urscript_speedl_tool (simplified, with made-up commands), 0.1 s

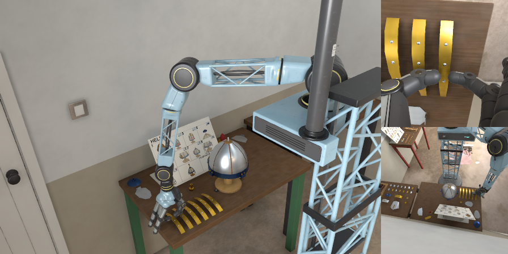R -157 1172 1203, 5 100 -6, -82 0 -57, 12, tips 0 -19 158, 30 111 167, 0 16 160, -30 106 171. Base. Camera 1200, -3 49 87, 100 6 0

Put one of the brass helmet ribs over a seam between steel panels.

speedl(in_tool([0.000, 0.001, -0.006, 0.00, 0.00, 0.00]), a=5)
rq_move(255)
set_thumb([0.000, -0.015, 0.012])
set_index([0.000, -0.022, 0.017])
set_middle([0.000, 0.015, 0.011])
set_ring([0.000, 0.000, 0.000])
set_base([0.000, 0.000, 0.00])
